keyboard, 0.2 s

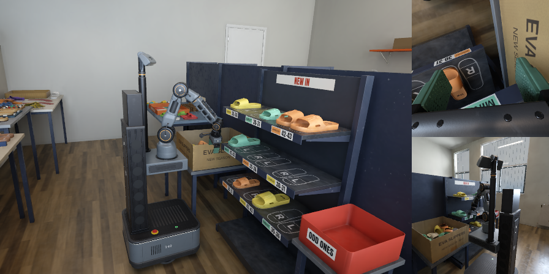R 71 593 1815, -10 95 28, -29 -30 91, 94. Base. Camera 1375, 1 27 96, 100 -3 0

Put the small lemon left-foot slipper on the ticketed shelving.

> a17 r21 w45 k2 q10 l3
